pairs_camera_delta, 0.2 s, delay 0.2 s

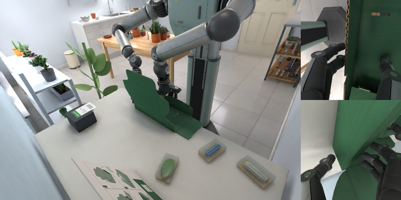R -63 -5 919, 12 98 -17, 83 -19 -53, 60, tips 0 -44 145, 23 49 147, 0 33 147, -23 33 147. L 112 3 926, 26 67 70, -67 64 -37, 62, tips 0 76 144, 23 -19 149, 0 -3 144, -23 -22 147. Base. Camera 1386, -9 -81 -58

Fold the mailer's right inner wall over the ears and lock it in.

R: position x=+8 y=+2 z=+13 rotation rx=+11.2 ry=+7.2 rz=+3.9 grip=-3 thumb thumb_x=+0 thumb_y=+0 thumb_z=+0 index index_x=+0 index_y=-1 index_z=+0 middle middle_x=+0 middle_y=-2 middle_z=+0 ring ring_x=+0 ring_y=-8 ring_z=+0 | L: position x=+5 y=+7 z=+7 rotation rx=+2.4 ry=+1.7 rz=-2.3 grip=-15 thumb thumb_x=+0 thumb_y=-11 thumb_z=+4 index index_x=+0 index_y=-1 index_z=+0 middle middle_x=+0 middle_y=+4 middle_z=-2 ring ring_x=+0 ring_y=+0 ring_z=+0 | base forward=+0 left=+0 turn_left=+0.0
